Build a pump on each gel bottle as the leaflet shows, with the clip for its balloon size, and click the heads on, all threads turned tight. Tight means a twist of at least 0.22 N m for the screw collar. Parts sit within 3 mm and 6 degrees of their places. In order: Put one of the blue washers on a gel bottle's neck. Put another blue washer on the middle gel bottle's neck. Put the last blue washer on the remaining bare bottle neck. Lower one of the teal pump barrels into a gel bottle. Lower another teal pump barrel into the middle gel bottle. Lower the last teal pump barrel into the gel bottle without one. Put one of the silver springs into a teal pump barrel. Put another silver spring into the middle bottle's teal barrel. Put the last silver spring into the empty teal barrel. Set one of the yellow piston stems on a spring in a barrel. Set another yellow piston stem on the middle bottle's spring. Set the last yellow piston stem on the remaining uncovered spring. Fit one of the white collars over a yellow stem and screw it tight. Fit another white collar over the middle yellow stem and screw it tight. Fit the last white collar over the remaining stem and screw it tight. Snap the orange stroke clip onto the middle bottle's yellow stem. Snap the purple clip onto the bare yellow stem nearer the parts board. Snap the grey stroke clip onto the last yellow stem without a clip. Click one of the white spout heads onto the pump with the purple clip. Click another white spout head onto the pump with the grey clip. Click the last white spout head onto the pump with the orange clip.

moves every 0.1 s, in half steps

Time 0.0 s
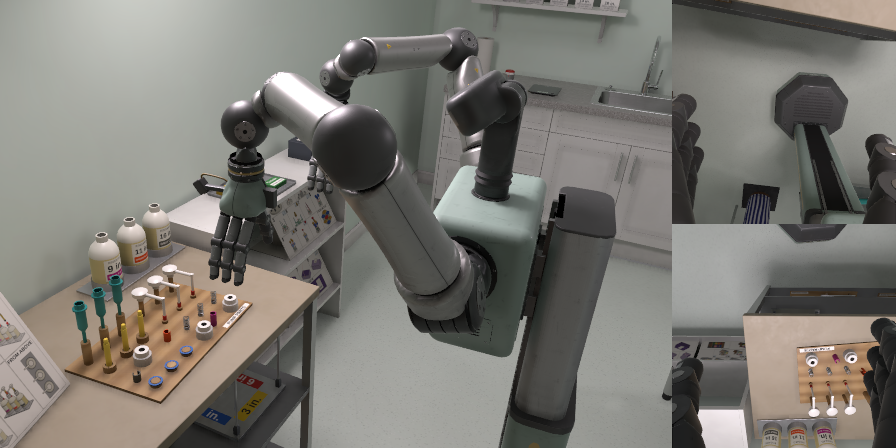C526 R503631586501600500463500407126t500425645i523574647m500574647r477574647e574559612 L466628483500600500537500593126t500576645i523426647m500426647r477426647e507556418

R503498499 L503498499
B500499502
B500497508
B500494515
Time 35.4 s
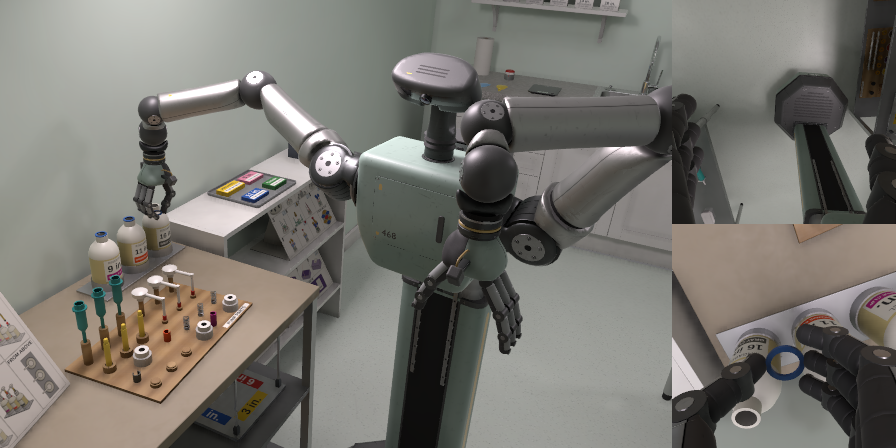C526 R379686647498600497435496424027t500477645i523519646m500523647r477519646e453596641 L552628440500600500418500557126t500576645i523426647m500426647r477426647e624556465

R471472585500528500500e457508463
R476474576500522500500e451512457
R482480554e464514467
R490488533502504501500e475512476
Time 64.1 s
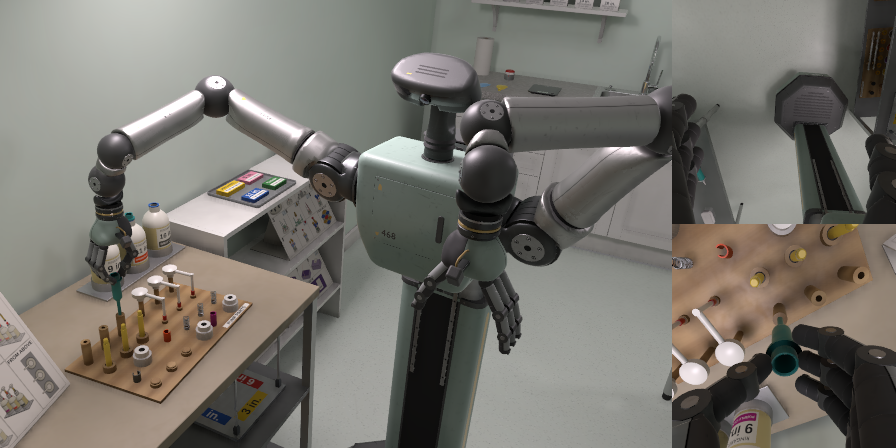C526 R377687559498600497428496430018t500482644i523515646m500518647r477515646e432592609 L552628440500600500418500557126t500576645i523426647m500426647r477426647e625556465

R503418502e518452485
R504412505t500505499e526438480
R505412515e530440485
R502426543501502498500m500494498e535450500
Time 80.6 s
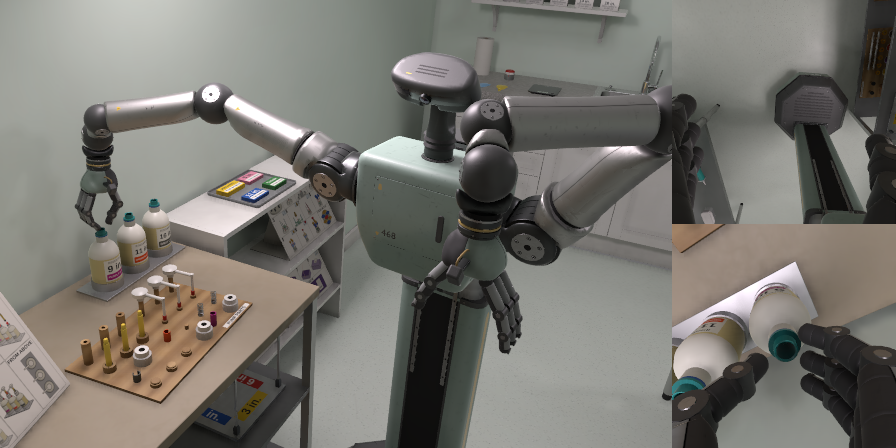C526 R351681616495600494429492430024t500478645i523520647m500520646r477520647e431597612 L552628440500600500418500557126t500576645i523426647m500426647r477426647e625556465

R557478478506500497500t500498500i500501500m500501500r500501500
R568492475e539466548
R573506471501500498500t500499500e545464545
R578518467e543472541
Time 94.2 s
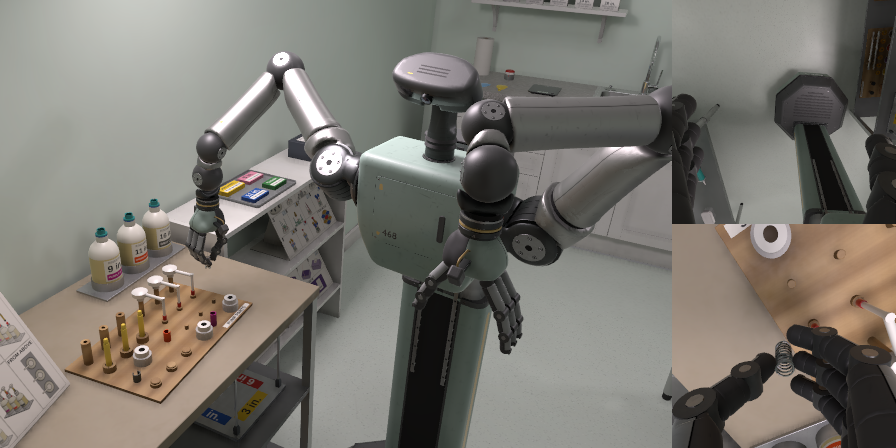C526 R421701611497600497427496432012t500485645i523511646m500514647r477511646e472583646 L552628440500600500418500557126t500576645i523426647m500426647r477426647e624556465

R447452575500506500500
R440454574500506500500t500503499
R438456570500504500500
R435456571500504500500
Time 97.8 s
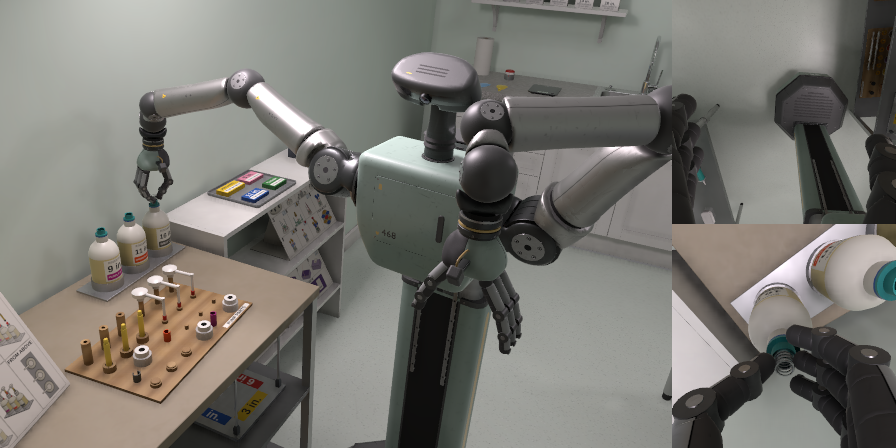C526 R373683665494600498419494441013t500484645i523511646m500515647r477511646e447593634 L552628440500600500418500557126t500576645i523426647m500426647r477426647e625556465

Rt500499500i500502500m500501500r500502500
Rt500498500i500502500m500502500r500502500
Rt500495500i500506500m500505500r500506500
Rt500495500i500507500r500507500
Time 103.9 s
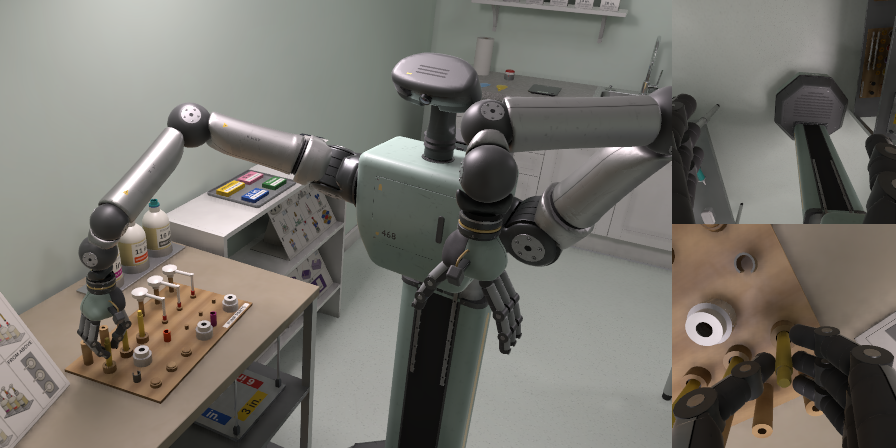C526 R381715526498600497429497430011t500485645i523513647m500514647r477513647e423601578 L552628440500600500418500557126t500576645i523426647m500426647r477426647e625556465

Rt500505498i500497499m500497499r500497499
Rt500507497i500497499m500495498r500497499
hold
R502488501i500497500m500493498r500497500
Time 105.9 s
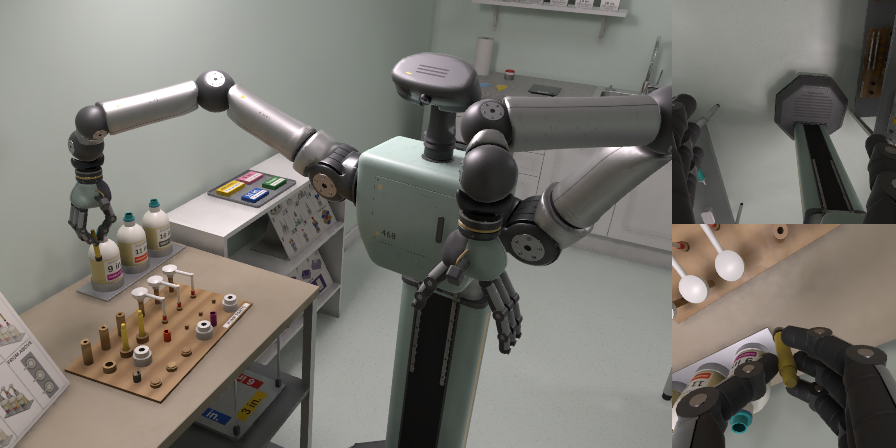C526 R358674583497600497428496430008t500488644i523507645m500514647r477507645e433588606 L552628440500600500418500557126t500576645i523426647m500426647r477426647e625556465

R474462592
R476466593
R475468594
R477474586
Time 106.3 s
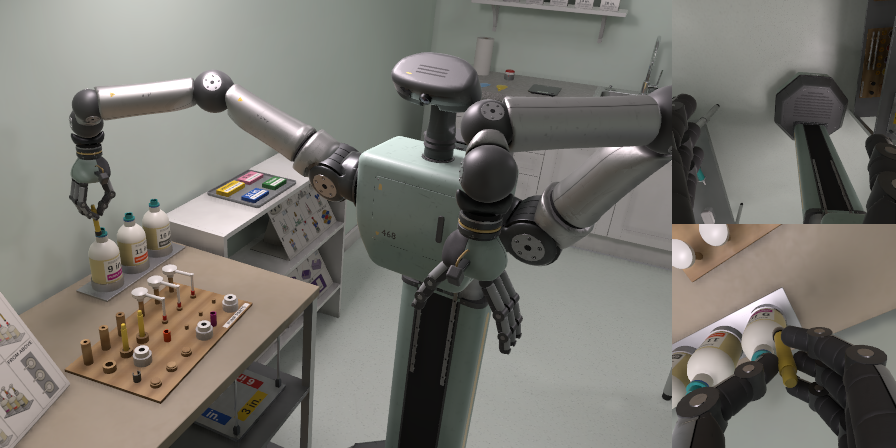C526 R352667604497600497428496430008t500488644i523507645m500514647r477507645e432588604 L552628440500600500418500557126t500576645i523426647m500426647r477426647e625556465

R480478581
R486490559
R493500535
R499504518
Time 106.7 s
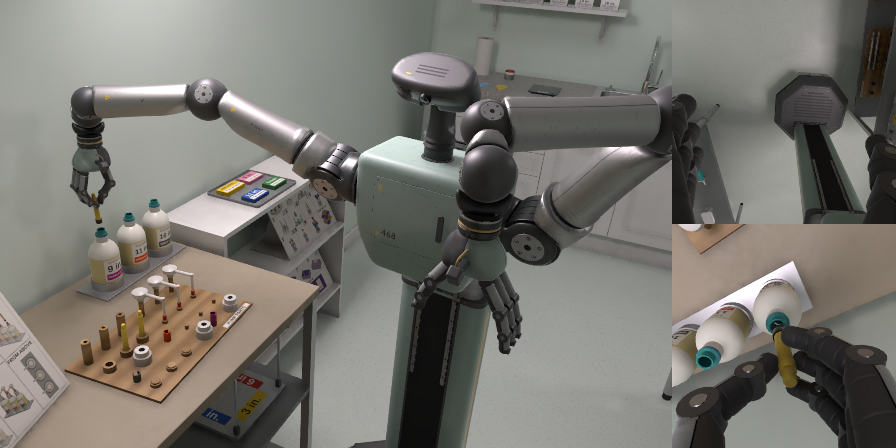C526 R349666614497600498428496430008t500488644i523507645m500514647r477507645e429592601 L552628440500600500418500557126t500576645i523426647m500426647r477426647e625556465

hold
hold
Rm500490496
hold
hold
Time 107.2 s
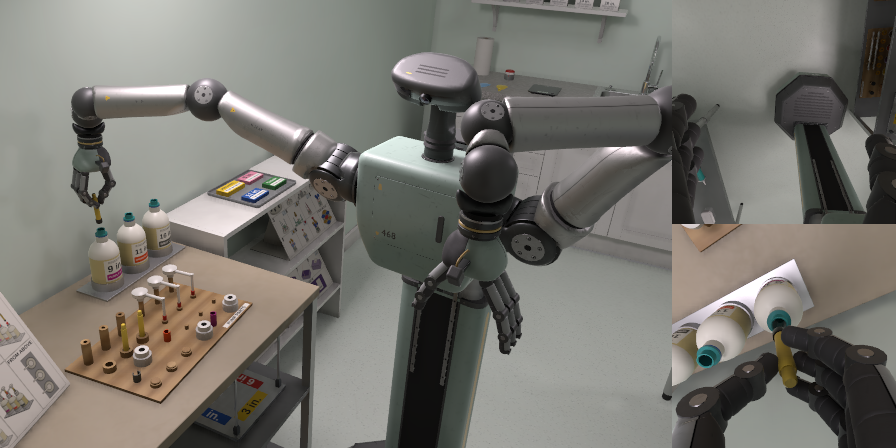C526 R349666615497600498428497430008t500488644i523507645m500514647r477507645e429592601 L552628440500600500418500557126t500576645i523426647m500426647r477426647e625556465

R503498499
R504500498
hold
hold
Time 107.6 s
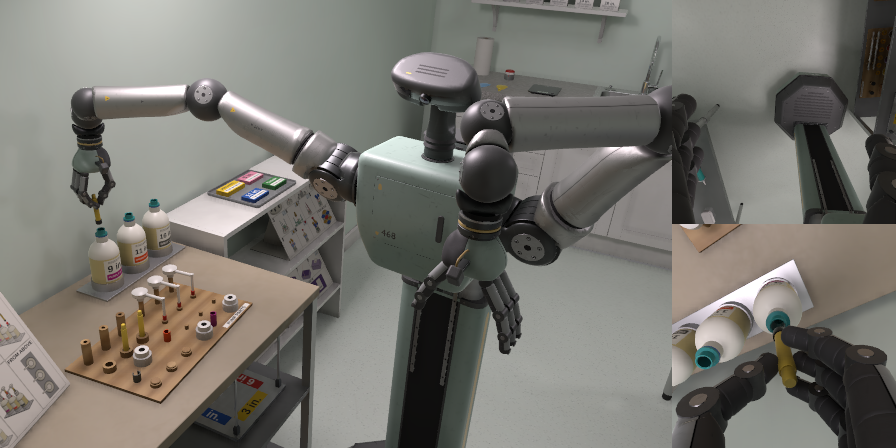C526 R349667615497600498428497430008t500488644i523507645m500514647r477507645e429592601 L552628440500600500418500557126t500576645i523426647m500426647r477426647e625556465

R505500503495500504500
R507502504491500507500
R509506505493500505500
R507506504496500502500
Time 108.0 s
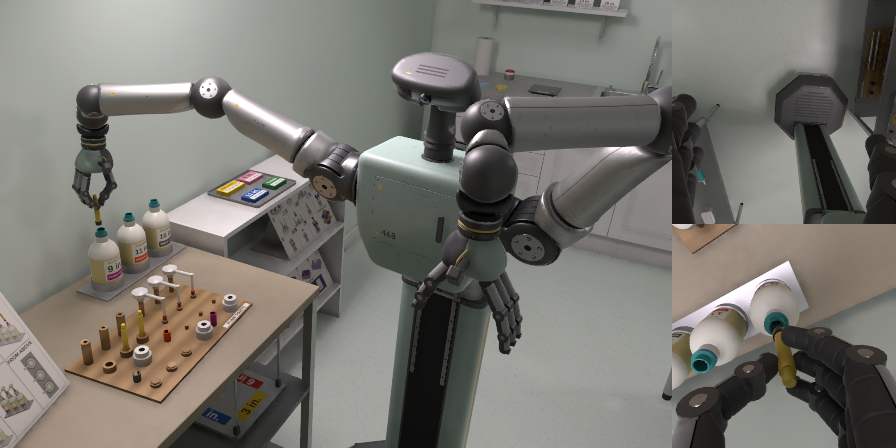C526 R349668615494600494428491431008t500488644i523507645m500514647r477507645e431592607 L552628440500600500418500557126t500576645i523426647m500426647r477426647e625556465

R506510501497500501500
R507510500
R506510501
R506512501t500504499m500490496
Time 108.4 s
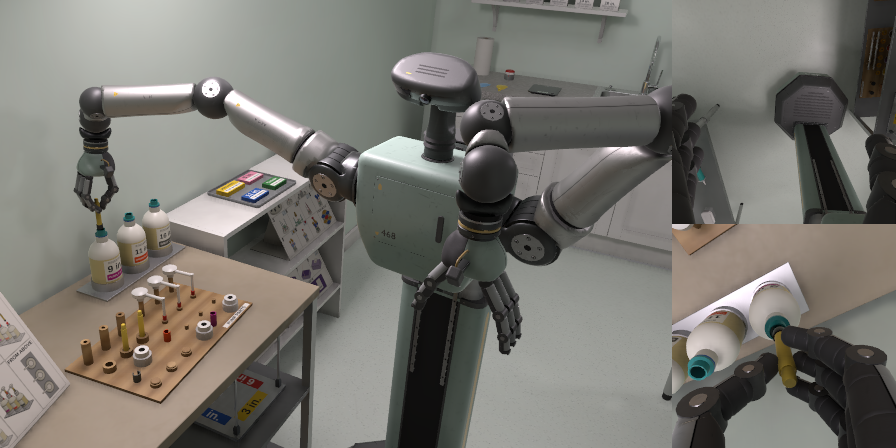C526 R350670615494600493429490431008t500488644i523507645m500514647r477507645e432593609 L552628439500600500418500557126t500576645i523426647m500426647r477426647e625556465

R506520501
R504524500
R505524499
R505520499
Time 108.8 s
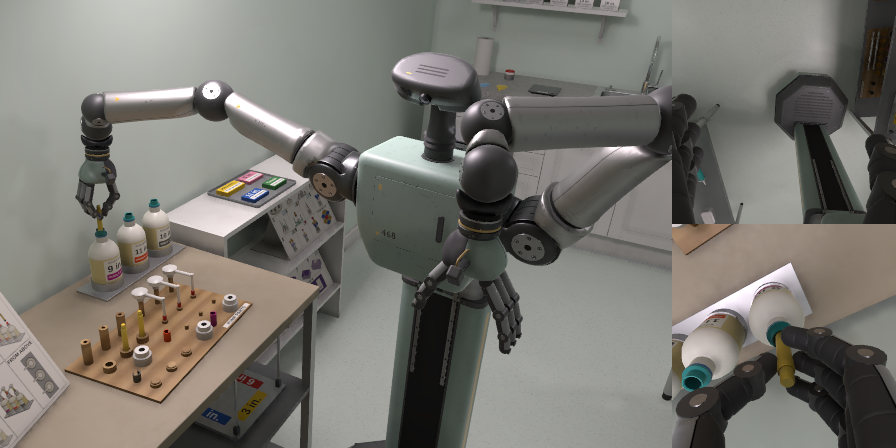C526 R350676615494600493429490431009t500487645i523507645m500513647r477507645e432596611 L552628440500600500418500557126t500576645i523426647m500426647r477426647e625556465

R504510500
hold
hold
Rt500504499m500493498
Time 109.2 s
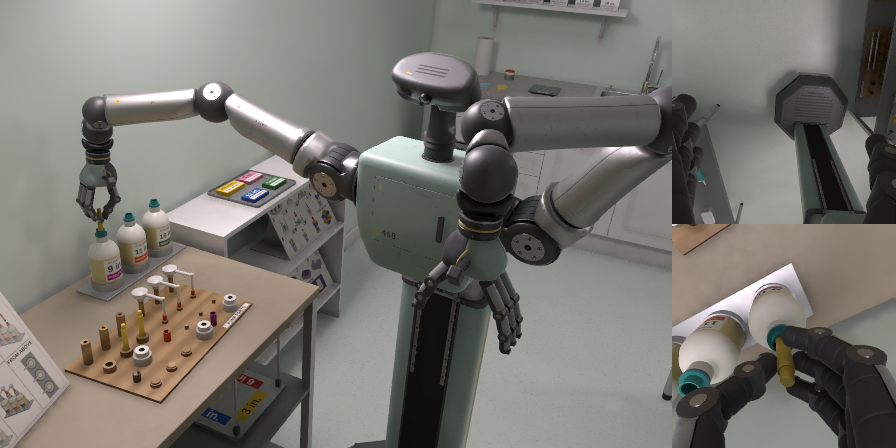C526 R350677615494600493428490431008t500487645i523507645m500513647r477507645e431596612 L552628440500600500418500557126t500576645i523426647m500426647r477426647e625556465

Rt500501499m500498499
Rt500499500m500501500
Ri500501500r500501500
Rt500499500i500502500r500502500
Rt500498500m500501500
Rt500496500i500504500m500503500r500504500
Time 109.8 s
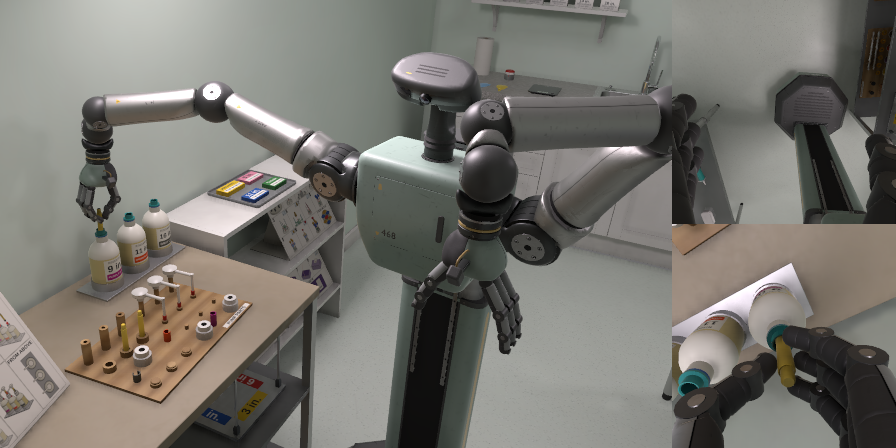C526 R350677615494600493428490431012t500485645i523509645m500515647r477509645e431596612 L552628440500600500418500557126t500576645i523426647m500426647r477426647e625556465

Rt500493500i500508501m500506500r500508501
Rt500495500i500509501m500504499r500509501
Ri500507501r500507501
Ri500504501r500504501
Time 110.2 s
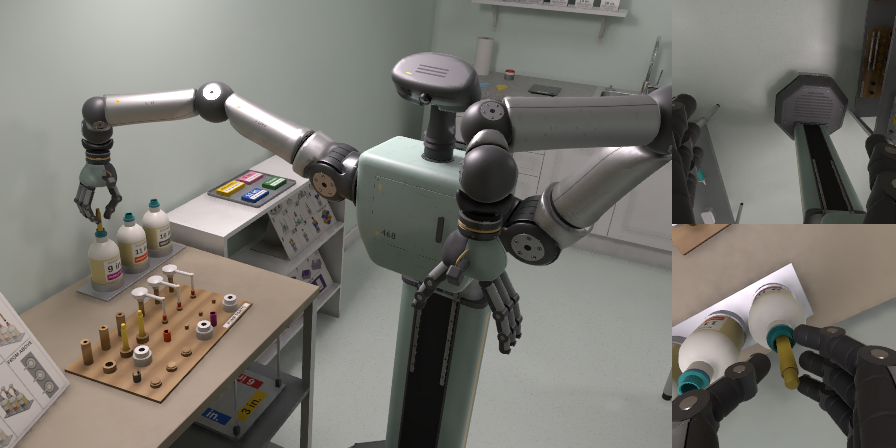C526 R350677615494600493428490431022t500480645i523517646m500520646r477517646e431596612 L552628440500600500418500557126t500576645i523426647m500426647r477426647e625556465

Rt500499500
R504496500
R503486502505500496500
R504474500509500493500i500501500r500501500
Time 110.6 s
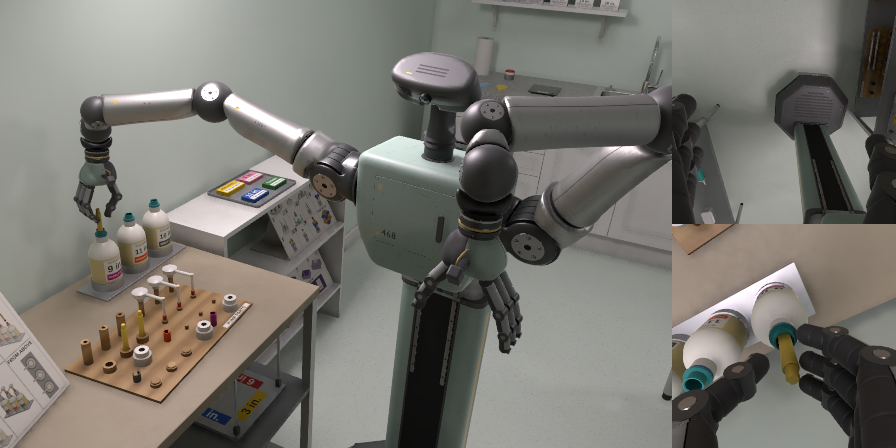C526 R350676616496600495428493431023t500479645i523519646m500520646r477519646e431596610 L552628440500600500418500557126t500576645i523426647m500426647r477426647e625556465

R502458497507500495500
R505448496504500498500
R510456492
R516472481t500499500i500501500r500501500
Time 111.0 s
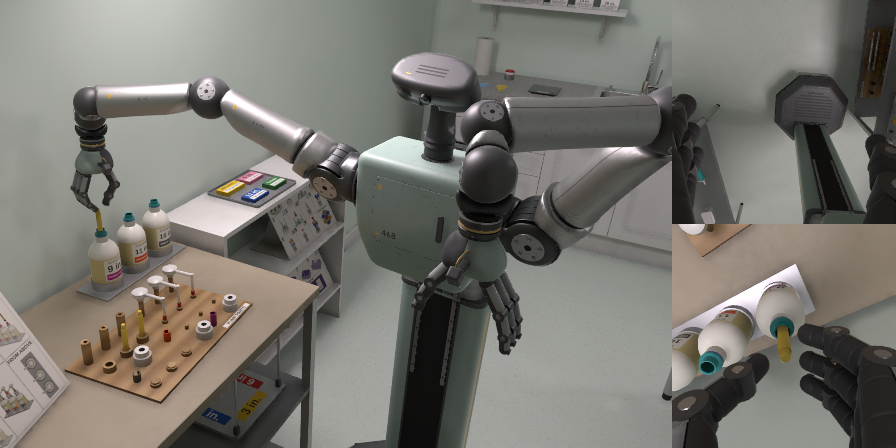C526 R351667614497600498428496430023t500479645i523520646m500520646r477520646e430592603 L552628439500600500418500557126t500576645i523426647m500426647r477426647e625556465

R525492457
R535506432e521472524
R540518419e523476528
R542526416
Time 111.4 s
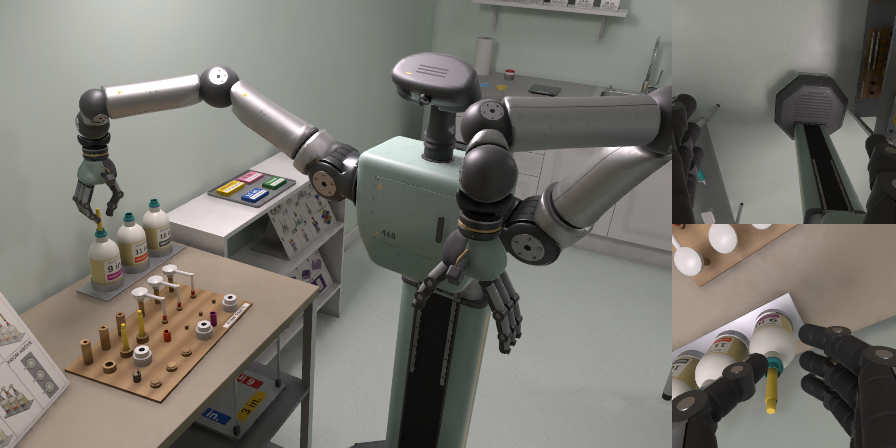C526 R358670599497600498428496430024t500478645i523520646m500520646r477520646e435586609 L552628440500600500418500557126t500576645i523426647m500426647r477426647e625556465

R543534414500500500500
R543540419
R541544418
R541544418
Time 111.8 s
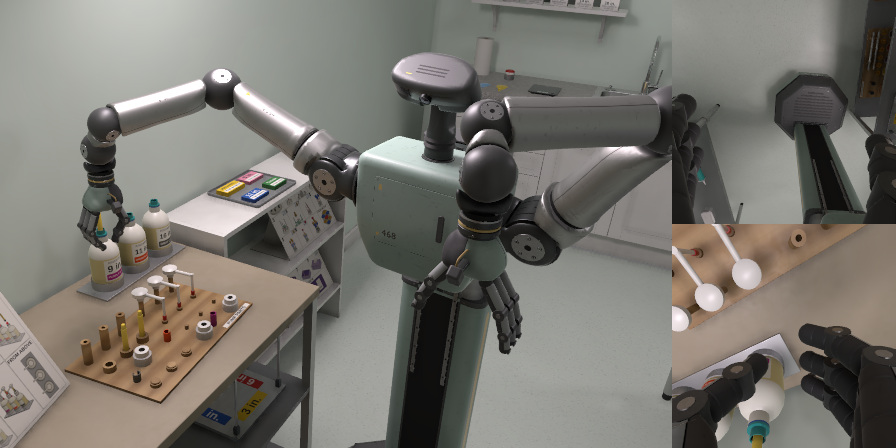C526 R367679580498600498428497431024t500478645i523520646m500520646r477520646e435588612 L552628440500600500418500557126t500576645i523426647m500426647r477426647e625556465

R542546420
R542546420
R540546419
R540544419
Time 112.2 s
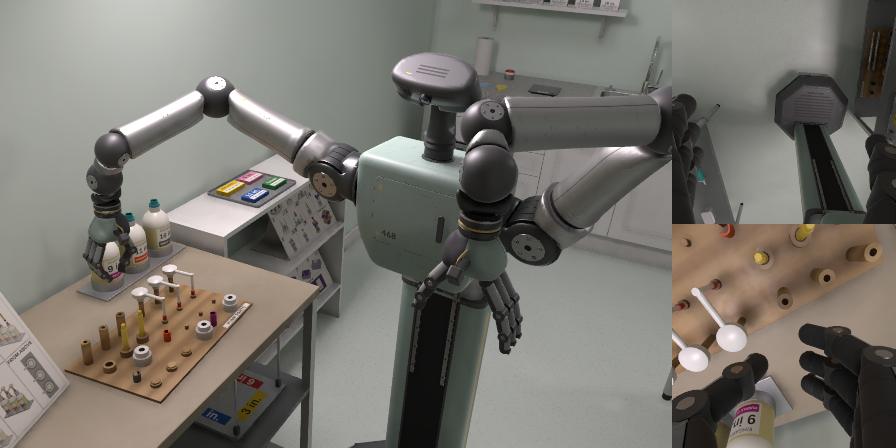C526 R375690562498600498428497431024t500478645i523520646m500520646r477520646e432593610 L552628440500600500418500557126t500576645i523426647m500426647r477426647e625556465

R541544418
R541542418
R540536424
R536528435
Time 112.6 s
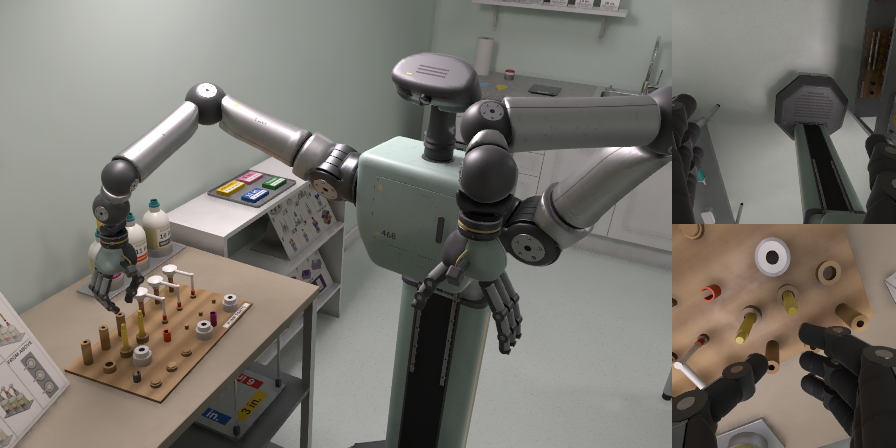C526 R384699545498600498428497431024t500478645i523520646m500520646r477520646e428595601 L552628439500600500418500557126t500576645i523426647m500426647r477426647e625556465

R526520452
R516510472
R509504489
hold
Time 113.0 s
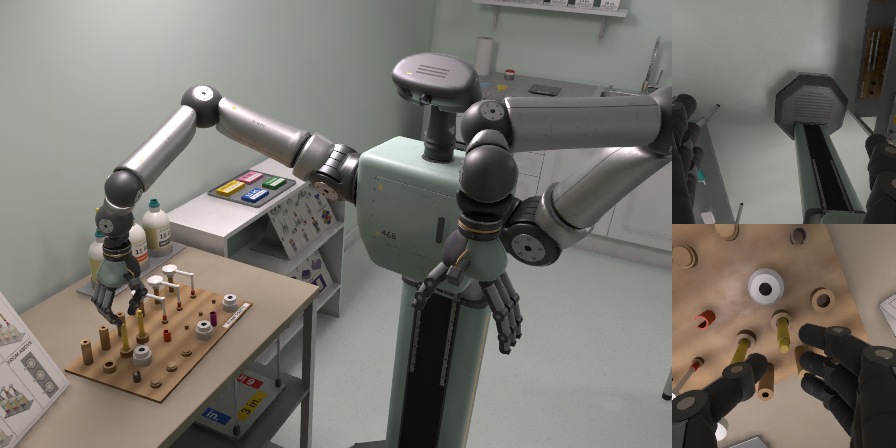C526 R386702539498600498428497431024t500478645i523520646m500520646r477520646e427595596 L552628440500600500418500557126t500576645i523426647m500426647r477426647e625556465

hold
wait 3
R502496501
hold
hold
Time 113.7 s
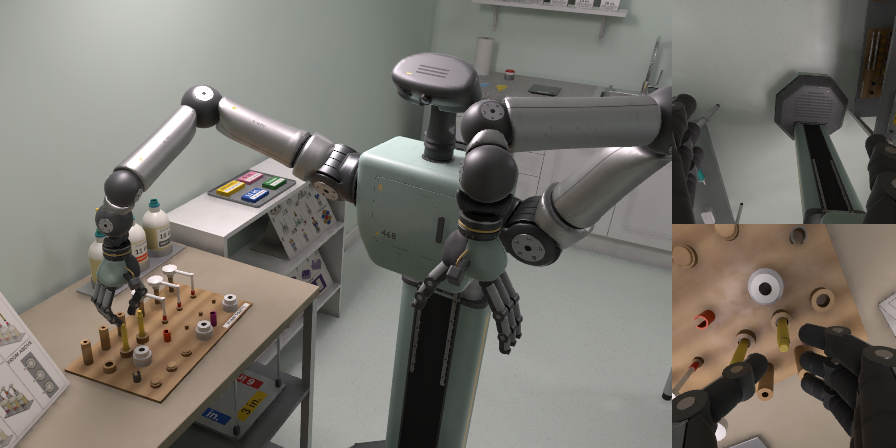C526 R386702539498600498428497430024t500478645i523520646m500520646r477520646e427595596 L552628440500600500418500557126t500576645i523426647m500426647r477426647e625556465

R502510501
R502526501499498502500
R502542501
R502550501t500502500i500499500r500499500
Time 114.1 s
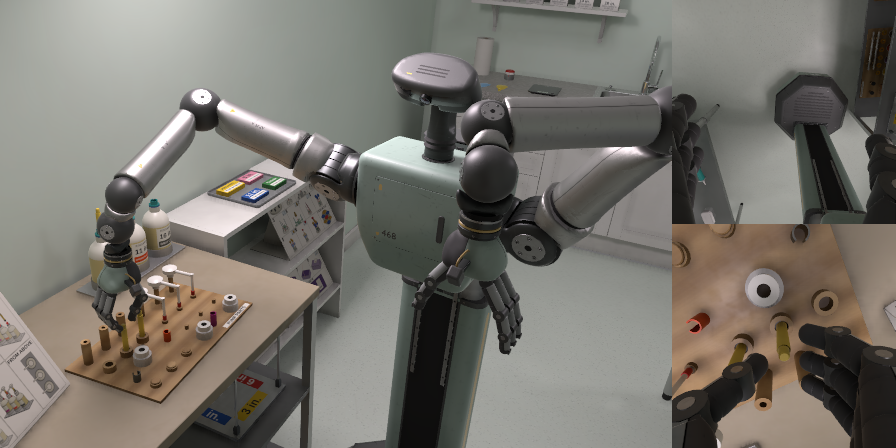C526 R386706539497600497429496430024t500478645i523520646m500520646r477520646e426597595 L552628440500600500418500557126t500576645i523426647m500426647r477426647e625556465

R503542502t500505500i500495500m500496500r500495500
R503526502m500492500
R502510501t500505500i500495500m500496500r500495500
Rt500505500i500495500m500496500r500495500
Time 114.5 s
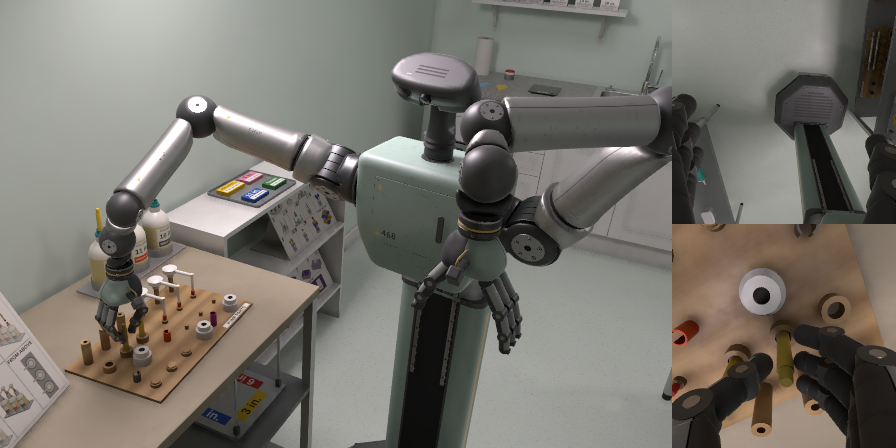C526 R386715540497600498429496430014t500483645i523516647m500515646r477516646e424600593 L552628440500600500418500557126t500576645i523426647m500426647r477426647e625556465

Rt500505500i500495500m500496500r500495500
Rt500503499i500499500m500498500r500499500
Rt500505498i500498499m500497499r500498499
Rt500507496i500498498m500495498r500498498
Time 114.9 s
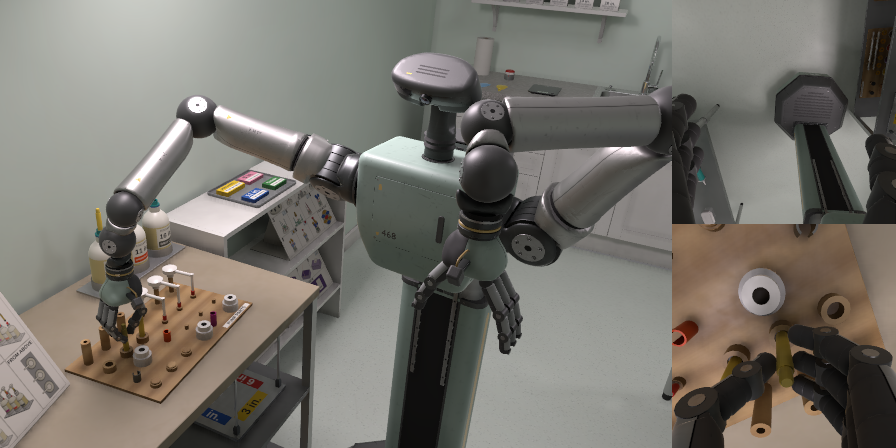C526 R386715540497600497429496430010t500486645i523512646m500514647r477512646e424600593 L552628440500600500418500557126t500576645i523426647m500426647r477426647e625556465

Rt500507497r500498499
R504484500i500498499m500494498r500498499
R503468502m500493498r500498500
R501448510
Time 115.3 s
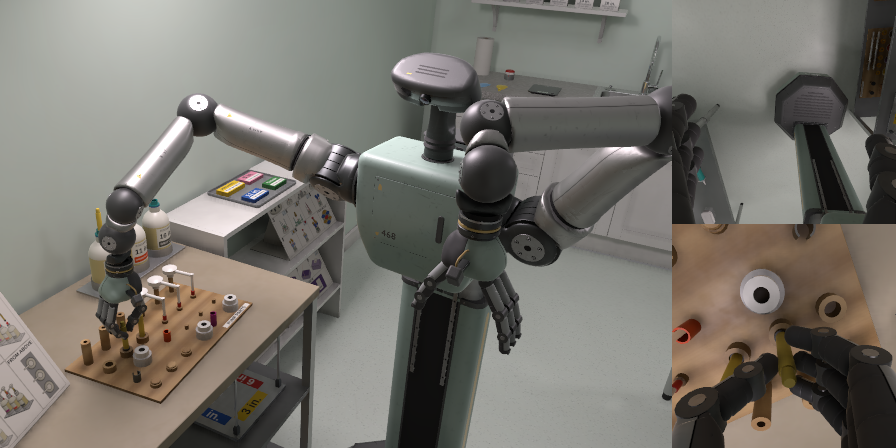C526 R386712540497600497429496430009t500488644i523510645m500514647r477510645e425599595 L552628440500600500418500557126t500576645i523426647m500426647r477426647e625556465

R497434521
R489430547
R483432573503502499500e522480550
R479440587e524484554
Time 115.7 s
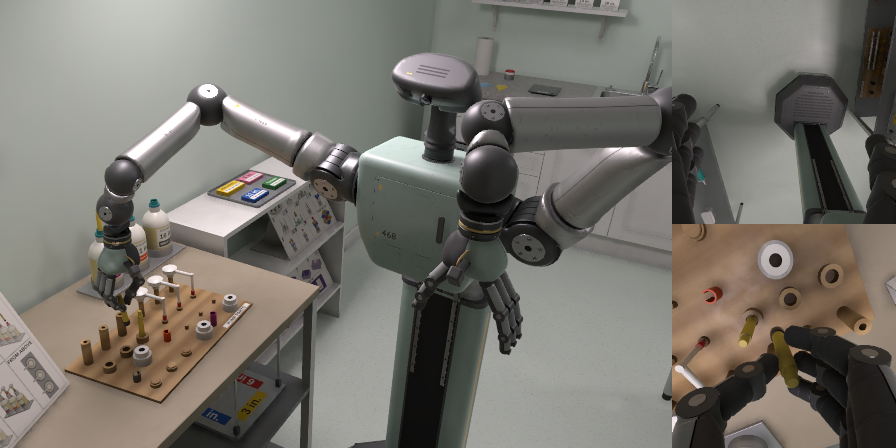C526 R383697549497600497428496430009t500488644i523509645m500515647r477509645e429595605 L552628440500600500418500557126t500576645i523426647m500426647r477426647e625556465

R478448594e524492554
R478454596e525494552
R480454597e528488544
R480456597e528480535
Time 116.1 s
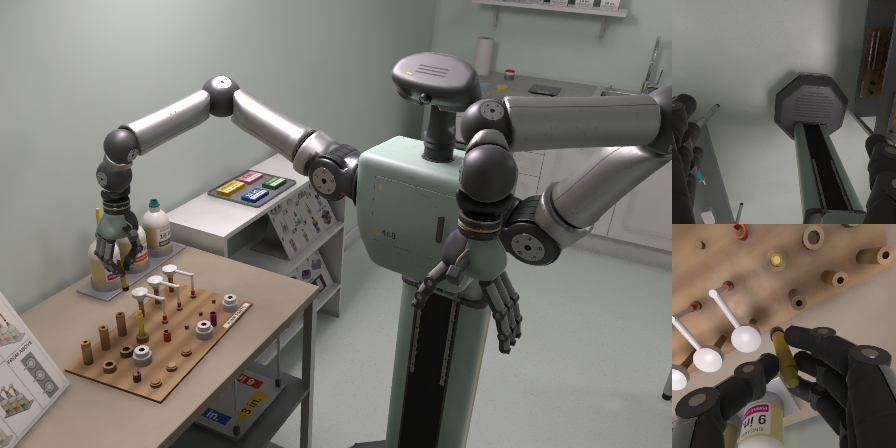C526 R378687570497600497428496430009t500488644i523509645m500515647r477509645e435594617 L552628440500600500418500557126t500576645i523426647m500426647r477426647e625556465

R481458600e529466522
R481458600t500504499m500492497e529456510
R479458599e525464505
R479460599e518476506
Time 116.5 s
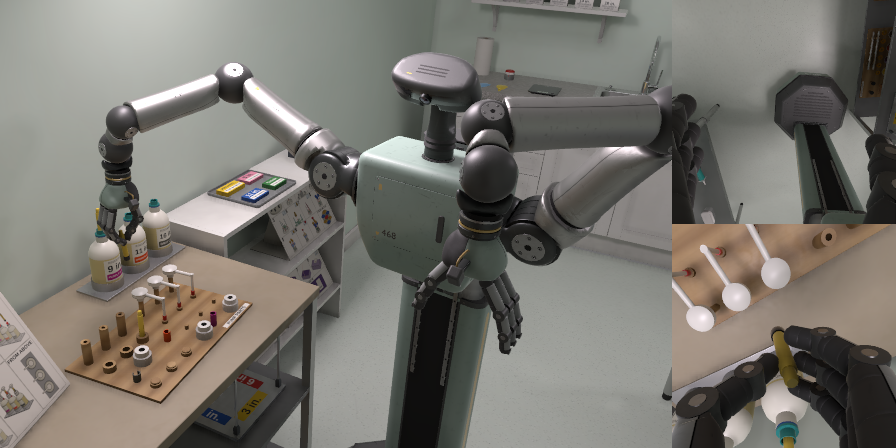C526 R373678592497600498428496431009t500488644i523509645m500514647r477509645e442586622 L552628440500600500418500557126t500576645i523426647m500426647r477426647e625556465

R479464599e512484503
R478466601e506488497
R480466602
R479468603
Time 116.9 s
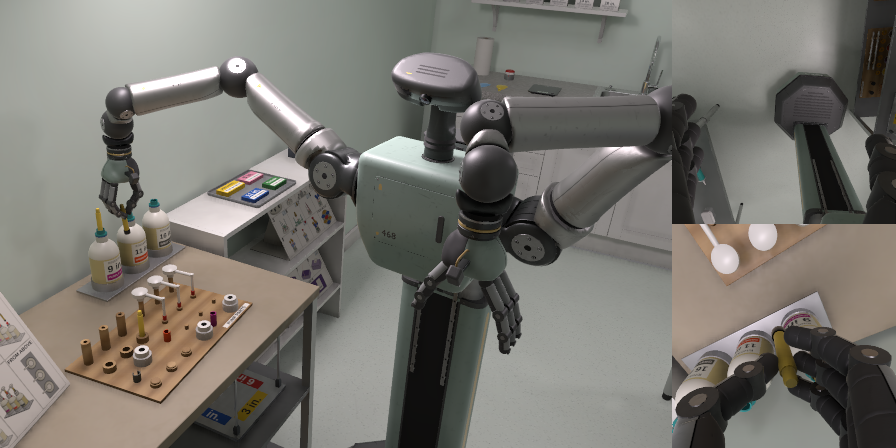C526 R368672611497600498428496431009t500488644i523509645m500514647r477509645e444583622 L552628440500600500418500557126t500576645i523426647m500426647r477426647e625556465

R478472601
R477478595
R479486587
R486496564
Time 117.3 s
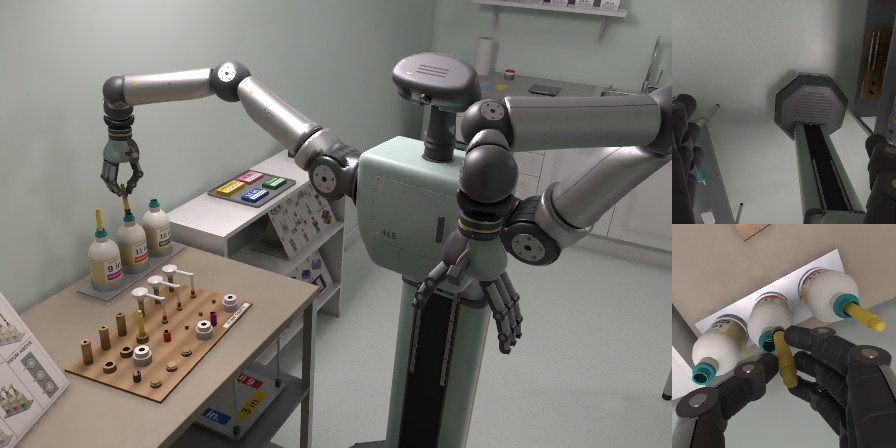C526 R362666635497600498428497431009t500488644i523509645m500514647r477509645e440586617 L552628440500600500418500557126t500576645i523426647m500426647r477426647e625556465

R492500537
R500498516
Rm500491497
R504498500
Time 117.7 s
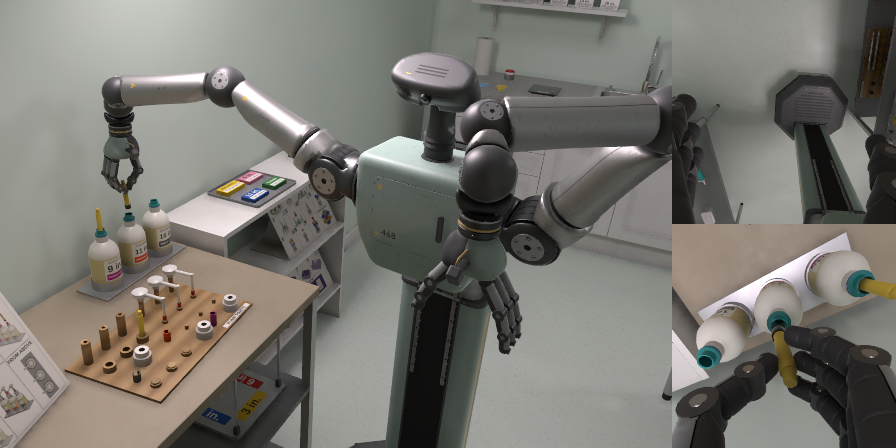C526 R360666640497600498428497430009t500488644i523509645m500514647r477509645e438588616 L552628440500600500418500557126t500576645i523426647m500426647r477426647e625556465

hold
hold
hold
hold
